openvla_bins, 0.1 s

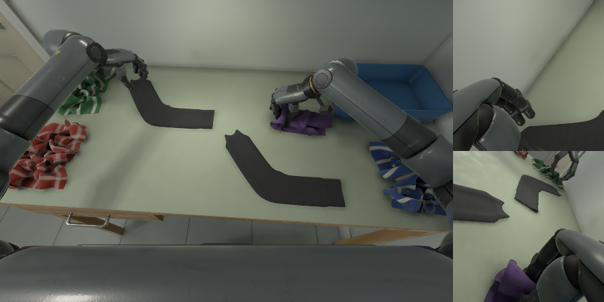R 176 -117 695, -1 48 88, -94 -29 15, 6, tips 17 21 123, 23 43 122, 6 44 123, -13 48 121. L -307 -244 703, 6 43 90, -50 79 -34, 43, tips 17 -17 123, 26 -76 125, 6 -77 124, -15 -77 121. Base. Head 0 60. Camera 1369, 0 -50 -87

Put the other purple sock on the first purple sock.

131 125 121 130 122 129 0 128 128 128 128 128 128 128 128 128 128 128 128 128 128 128 128 128 128 116 128 128 128 128 128 128 128 128 128 128 128 128 128 128 128 128 128
